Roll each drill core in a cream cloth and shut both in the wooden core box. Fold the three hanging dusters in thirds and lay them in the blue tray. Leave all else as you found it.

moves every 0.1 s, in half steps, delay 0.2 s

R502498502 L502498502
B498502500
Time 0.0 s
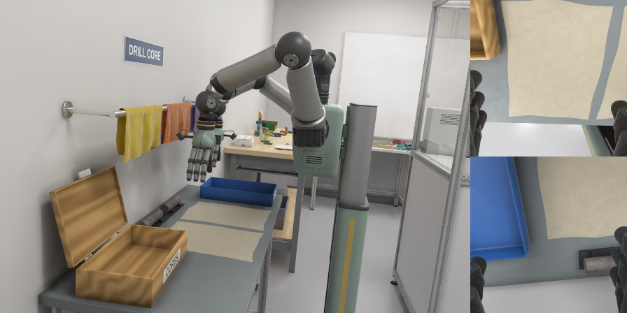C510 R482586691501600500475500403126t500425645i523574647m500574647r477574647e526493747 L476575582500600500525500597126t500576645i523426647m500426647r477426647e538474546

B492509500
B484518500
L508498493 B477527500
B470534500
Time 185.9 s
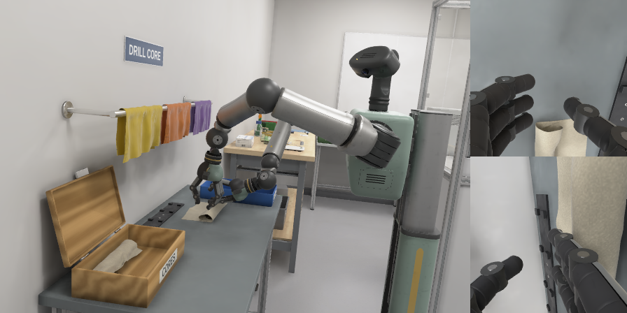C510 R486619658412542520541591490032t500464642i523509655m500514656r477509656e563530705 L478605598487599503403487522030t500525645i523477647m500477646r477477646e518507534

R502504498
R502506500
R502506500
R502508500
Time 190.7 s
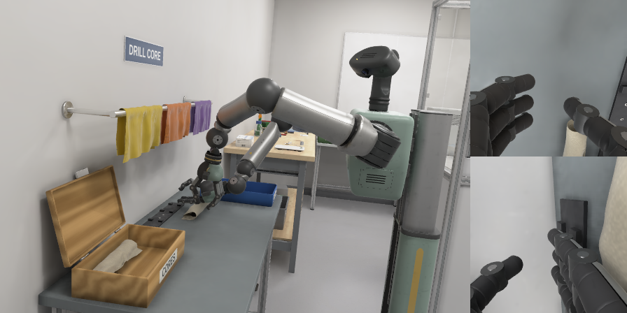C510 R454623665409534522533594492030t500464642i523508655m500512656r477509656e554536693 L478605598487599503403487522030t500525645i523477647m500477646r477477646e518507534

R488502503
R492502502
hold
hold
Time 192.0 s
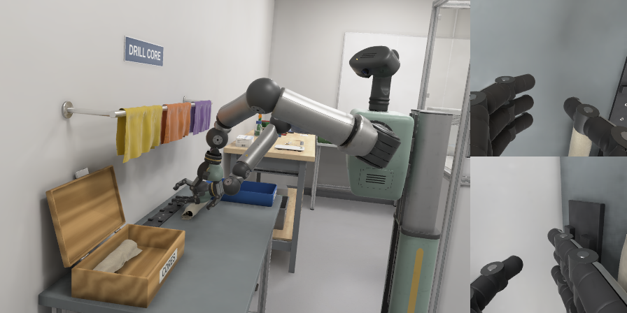C510 R448623667408531522530595493031t500464642i523508655m500513656r477509656e553538690 L478605598487599503403487522030t500525645i523477647m500477646r477477646e518507534

R488504503502498504500
R488502503
R490504503502500504500
R490504505
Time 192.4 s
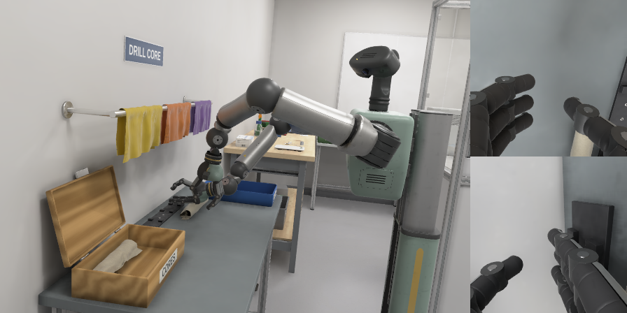C510 R445623667407531521530595493032t500464642i523508655m500514656r477509656e552539689 L478605598487599503403487522030t500525645i523477647m500477646r477477646e518507534

R490504505
R490504503
R490504503502498504500
hold
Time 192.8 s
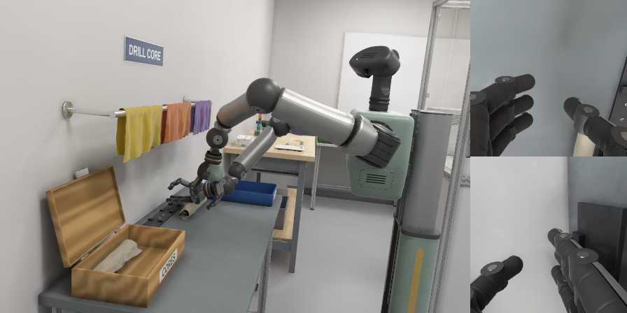C510 R442623668407530522529595493032t500464642i523509655m500514656r477509656e551540687 L478605598487599503403487522030t500525645i523477647m500477646r477477646e518507534

R500504502502500504500
hold
hold
R510484499502500502500e507500512
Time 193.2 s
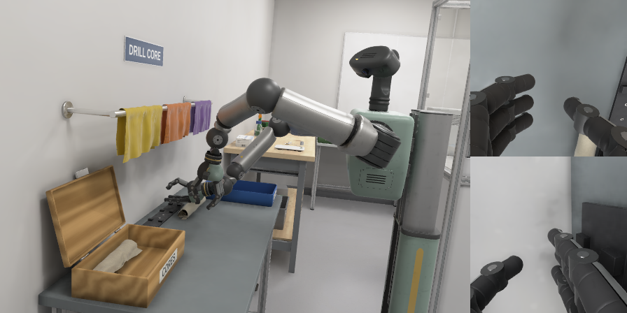C510 R440623668407530522529595493032t500464642i523509655m500514656r477509656e551541687 L478605598487599503403487522030t500525645i523477647m500477646r477477646e518507534

R518468497500500500500e516494531
R526462498498500492500e525488546
R534466494495500482500e529488550
R531472492495500480500e522490537
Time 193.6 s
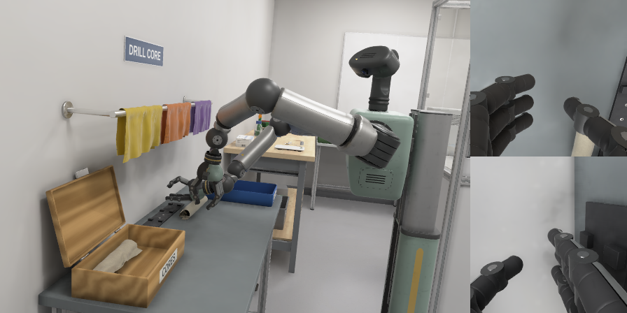C510 R442620668407531522530595493032t500464642i523509655m500514656r477509656e553540691 L477605598487599503403487522030t500525645i523477647m500477646r477477646e518507534

R516484495
hold
hold
hold
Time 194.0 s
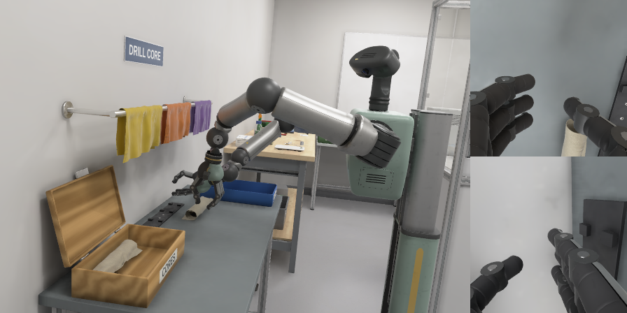C510 R448616667412542521541591491032t500464642i523509655m500515656r477509656e558537698 L478605598487599503403487522030t500525645i523477647m500477646r477477646e518507534

hold
hold
R514486497497500490500
R526474494493500480500
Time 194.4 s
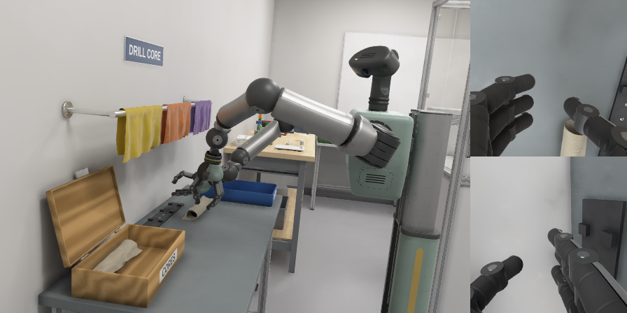C510 R447616667412542521541591491032t500464642i523509655m500515656r477509656e558537698 L478605598487599503403487522030t500525645i523477647m500477646r477477646e518507534

R537468492494500474500
R543472491494500470500
R541476492494500468500
R537482492494500466500
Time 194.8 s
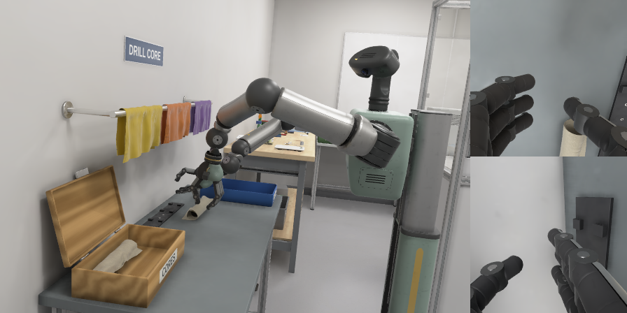C510 R452612666418553519552584488032t500464642i523509655m500515656r477509656e561534702 L478605598487599503403487522030t500525645i523477647m500477646r477477646e518507534

R530486494492500465500
R526488494492500467500
R526490494494500468500
R524492493494500470500
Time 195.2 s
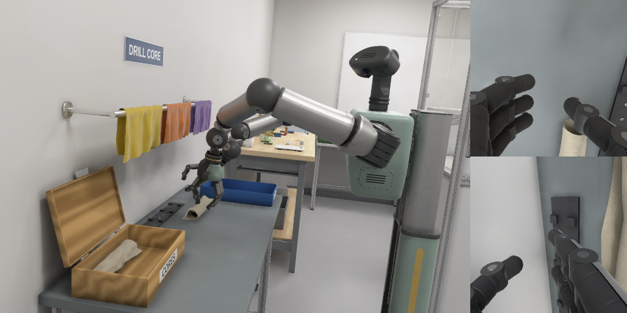C510 R460608664433573515571569484032t500464642i523509655m500515656r477509656e561529702 L478605598487599503403487522030t500525645i523477647m500477646r477477646e518507534

R522492493494500472500
R522492493494500472500
R520494495494500472500
R518494495495500476500
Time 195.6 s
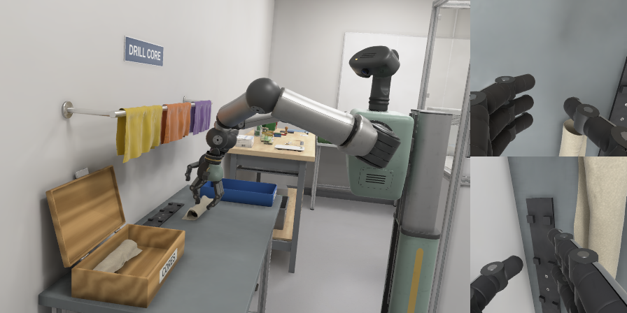C510 R466607663451586511584550481032t500464642i523509655m500515656r477509656e559526698 L478605598487599503403487522030t500525645i523477647m500477646r477477646e518507534

R512494497497500486500
R506496498
hold
hold
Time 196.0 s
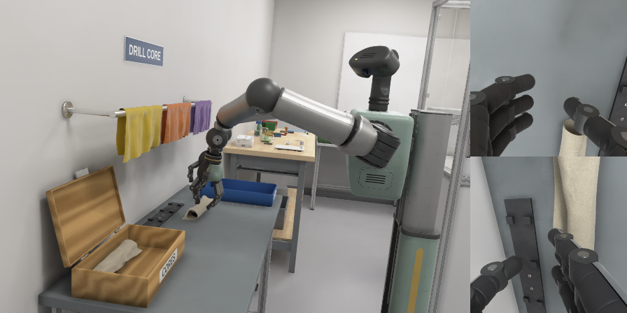C510 R469606662466594507591535479032t500464642i523509655m500515656r477509656e556524694 L477605598487599503403487522030t500525645i523477647m500477646r477477646e518507534

hold
hold
R500498500
hold
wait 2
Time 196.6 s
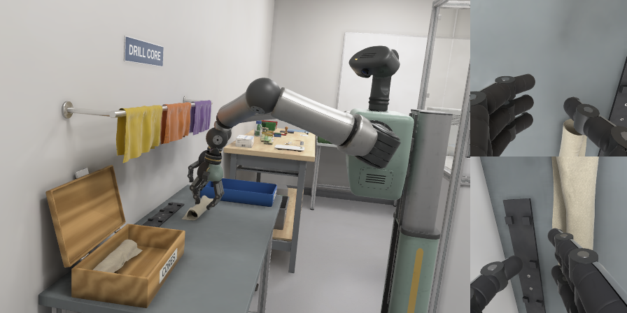C510 R469606662466594507592534479032t500464642i523509655m500515656r477509656e556524694 L477605598487599503403487522030t500525645i523477647m500477646r477477646e518507534

Rt500498501i500504500m500504500r500504500
Rt500488505i500520502m500519501r500520502
Rt500477506i500537500m500538498r500537500
Rt500467503i500554494m500548493r500553494
Rt500471500i500548490m500543490r500548490
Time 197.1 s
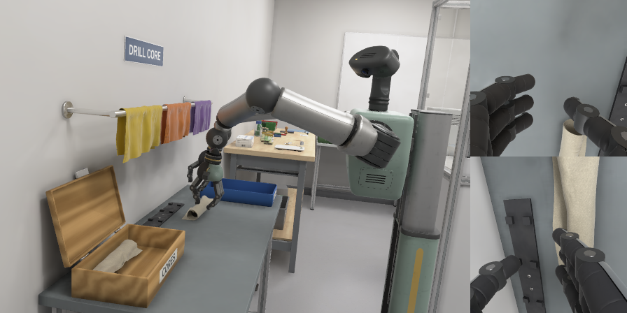C510 R469606662466594507592534479048t500458645i523519657m500524657r477519657e556524694 L478605598487599503403487522030t500525645i523477647m500477646r477477646e518507534

Rt500480497m500527491
Ri500516493m500514494r500516493
Ri500507497
hold
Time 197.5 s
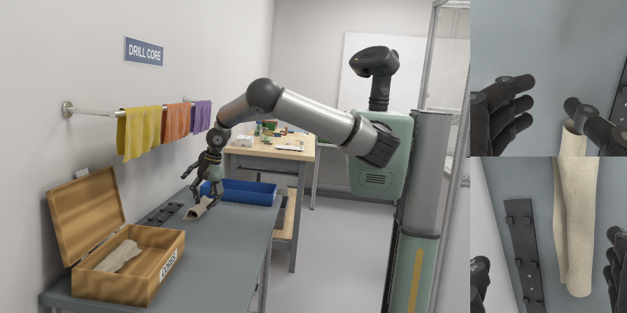C510 R469606662466594507592535479126t500427646i523569649m500570648r477570649e556524694 L478605598487599503403487522030t500525645i523477647m500477646r477477646e518507534

R504502500500500498500t500502500i500498500m500498500r500498500
R506506498500500496500t500506500i500493500m500493500r500494500
R508510497498500494500t500509500i500490500m500490500r500491500
R510512499498500494500t500510500i500490500m500490500r500490500
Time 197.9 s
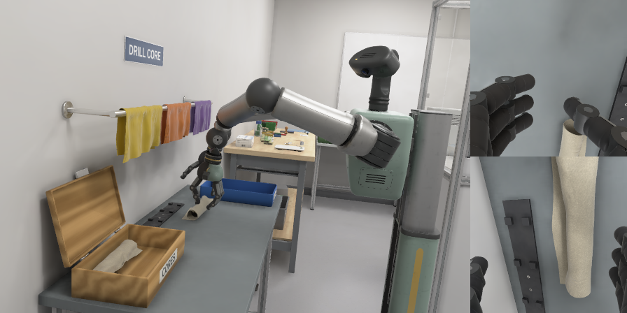C510 R469607663467594507592533479126t500427645i523572647m500572647r477572647e556524693 L478605598487599503403487522030t500525645i523477647m500477646r477477646e518507534

R510512499498500494500t500509500i500490500m500490500r500490500
R510512497498500494500t500507500i500490500m500490500r500489500
R510512497498500494500t500506500i500490500m500489500r500489500
R508514498498500494500t500506499i500490499m500489499r500489499
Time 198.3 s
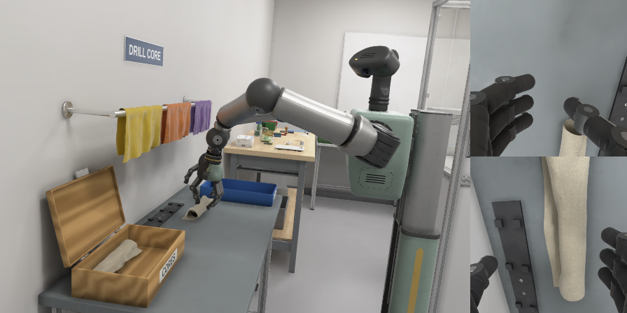C510 R471610662472596506593529479103t500438646i523559647m500559647r477559647e555525692 L478605598487599503403487522030t500525645i523477647m500477646r477477646e518507534

R506514498498500494500t500507499i500489500m500489500r500489500
R508512498500498492500t500508499i500489500m500489500r500489500
R508512498500500492500t500508499i500490500m500495500r500494500
R506514498498500494500t500509500i500495500m500495500r500495500
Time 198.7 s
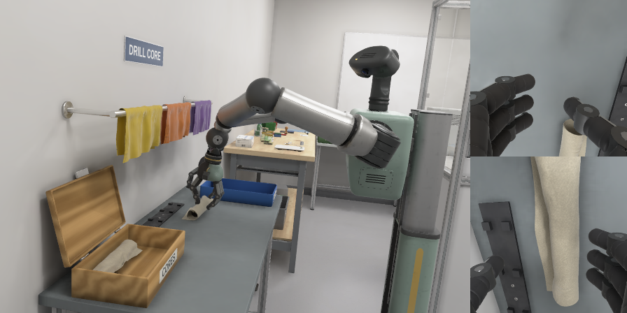C510 R472613662476597505595524479083t500445645i523547647m500546647r477546646e554527691 L478605598487599503403487522030t500525645i523477647m500477646r477477646e518507534

R506514498498500494500t500510500i500496500m500496500r500496500e489504481
R506514498498500492500t500510500e489498477
R504514498498500492500t500503500i500496500m500497500r500497500e488498473
R504514498498500494500i500499500m500499500r500499500e488502475
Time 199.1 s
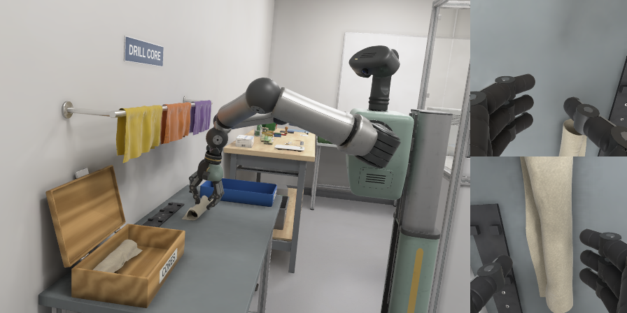C510 R473616662482598504596519479068t500454645i523539647m500540647r477539647e552528688 L477605598487599503403487522030t500525645i523477647m500477646r477477646e518507534

R504512500498500494500t500502500
R504514500498500494500t500504500i500499500m500498500r500498500
R504514498498500494500t500512498i500494499m500494499r500494499
R502514500498500494500t500502500i500501500m500499500r500501500
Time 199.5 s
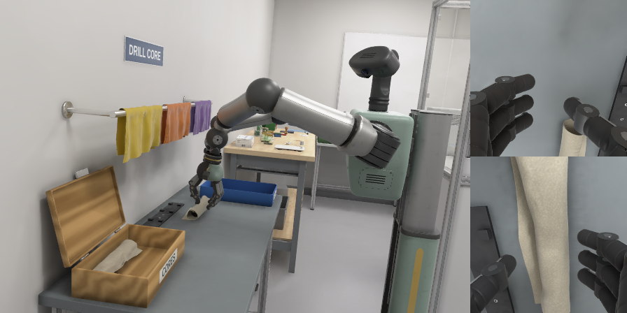C510 R474620661487599503597513479063t500457645i523537647m500538647r477538647e550527684 L478605598487599503403487522030t500525645i523477647m500477646r477477646e518507534

R502514498498500494500i500502500m500501500r500502500
R504514500500500494500
R504514500500500496500m500502500
R502514498498500498500
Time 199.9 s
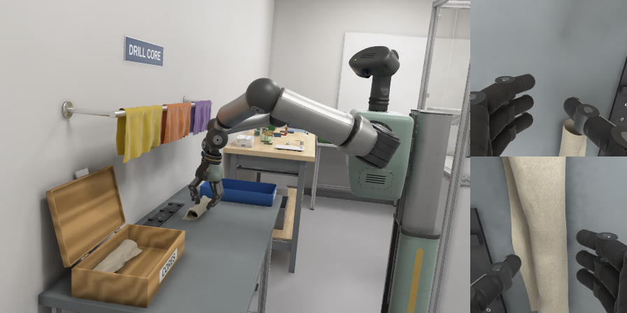C510 R474624661492600502597508479057t500462645i523537647m500537647r477537646e548530681 L477605598487599503403487522030t500525645i523477647m500477646r477477646e518507534

R502514500498500496500
R504516500
R502512498500500498500
hold
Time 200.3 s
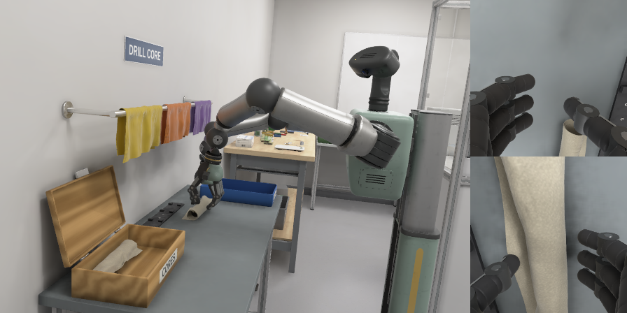C510 R474627661495600501598505479059t500461645i523538647m500538646r477538646e547532677 L478605598487599503403487522030t500525645i523477647m500477646r477477646e518507534

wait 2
R504498500
hold
R506498500
hold
